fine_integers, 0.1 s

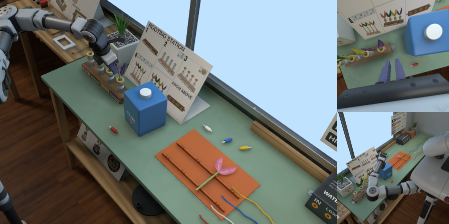R 700 -30 233, 32 -2 -95, -8 -100 -1, 14. Base. Camera 93 -967 1156, 49 48 -72, 75 -66 6
69971,-2973,23335,30904,-1336,5135,1359,0,0,0

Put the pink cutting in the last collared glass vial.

70041,-6405,25069,31188,-1218,3511,1359,16,-25,1
